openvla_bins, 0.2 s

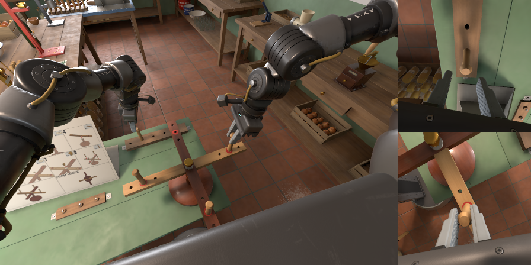R 109 16 540, -25 62 74, -16 -78 60, 19. L -292 -34 736, -17 61 77, 16 79 -59, 41. Base. Camera 706, 0 -60 -80

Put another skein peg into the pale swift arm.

127 131 131 128 128 128 25 128 128 128 128 128 128 94 128 128 128
